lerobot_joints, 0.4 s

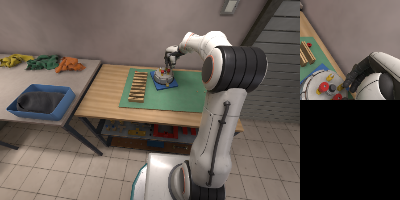R joints -1 26 88 21 34 -55, 780 79 919, 11 -1 -99, 90 42 9, 23, tips 21 44 176, 34 89 178, 9 88 177, -14 57 93, -30 55 84. Torso joints 406. Base. Head 5 52. Camera 17 163 1466, 61 5 -79, 9 -100 0
{"j1.pos": -0.6, "j2.pos": 25.7, "j3.pos": 88.0, "j4.pos": 20.7, "j5.pos": 33.5, "j6.pos": -55.0, "grip.pos": 17, "thumb_x.pos": 21.1, "thumb_y.pos": 44.5, "thumb_z.pos": 176.4, "index_x.pos": 33.8, "index_y.pos": 88.7, "index_z.pos": 177.9, "middle_x.pos": 8.9, "middle_y.pos": 88.0, "middle_z.pos": 177.5, "ring_x.pos": -13.9, "ring_y.pos": 57.2, "ring_z.pos": 93.4, "little_x.pos": -30.4, "little_y.pos": 55.5, "little_z.pos": 84.2, "t1.pos": 405.9, "forward.pos": 0.0, "left.pos": 0.0, "turn_left.pos": 0.0, "pan.pos": 5.0, "tilt.pos": 51.9}

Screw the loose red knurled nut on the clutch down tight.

{"j1.pos": 3.8, "j2.pos": 33.8, "j3.pos": 75.0, "j4.pos": 24.4, "j5.pos": 60.3, "j6.pos": -92.1, "grip.pos": 17, "thumb_x.pos": 21.8, "thumb_y.pos": 44.6, "thumb_z.pos": 176.2, "index_x.pos": 33.9, "index_y.pos": 88.2, "index_z.pos": 178.0, "middle_x.pos": 8.9, "middle_y.pos": 88.2, "middle_z.pos": 177.6, "ring_x.pos": -13.9, "ring_y.pos": 57.3, "ring_z.pos": 92.7, "little_x.pos": -30.3, "little_y.pos": 55.3, "little_z.pos": 84.9, "t1.pos": 405.9, "forward.pos": -0.2, "left.pos": -0.1, "turn_left.pos": 0.0, "pan.pos": 4.8, "tilt.pos": 51.9}
